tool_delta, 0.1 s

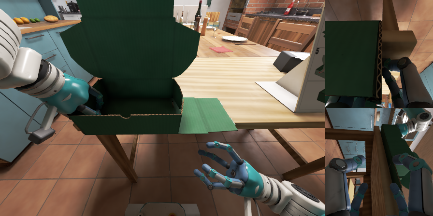R 112 297 116, -90 -16 40, 38 -75 55, 66, tips 0 -40 123, 40 0 123, 0 40 123, -40 0 123. L -195 214 225, 4 90 43, -71 34 -62, 10, tips 0 13 122, 11 0 122, 0 -11 122, -14 0 122. Base. Head 0 43. Camera 1014, 0 68 73, 100 0 0

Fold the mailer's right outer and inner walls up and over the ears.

R491500516492496506501t500500500i500500500m500500500r499500500 L500500500500500500490t500486492i480500487m500522485r524500485 B500500500 E500500
